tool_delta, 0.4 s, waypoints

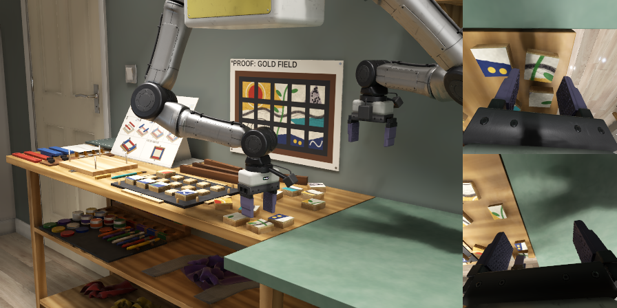R 373 228 1371, 0 100 0, 72 0 -69, 94. L 70 392 1267, 0 100 1, -81 0 -58, 59. Base. Camera 446, 0 19 98, 100 0 0

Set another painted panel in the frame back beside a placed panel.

R500499500500500500500 L506499501500500500500 B500500500
